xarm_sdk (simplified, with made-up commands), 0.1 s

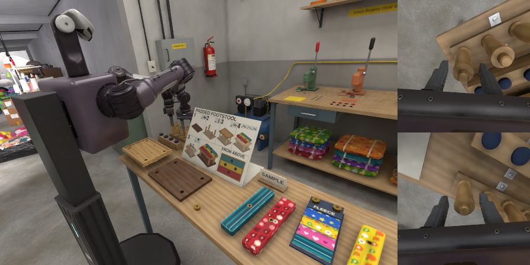R 578 -61 103, 0 0 -100, -28 96 0, 50. L 622 114 103, -1 0 -100, -69 -72 0, 50. Base. Camera -318 -804 589, 73 54 -41, 55 -83 -10
right.set_servo_cartesian([577.6, -61.4, 102.7, -180.0, -0.1, -163.5])
right.set_gripper_position(388)
left.set_servo_cartesian([622.4, 113.7, 103.1, 179.8, 0.3, -43.9])
left.set_gripper_position(385)
base.move(0.0, 0.0, 0.0)

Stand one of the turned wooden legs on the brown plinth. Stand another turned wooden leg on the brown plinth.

right.set_servo_cartesian([578.4, -61.1, 78.5, -179.9, 0.1, -163.5])
left.set_servo_cartesian([622.1, 114.5, 79.1, 179.9, 0.2, -43.9])
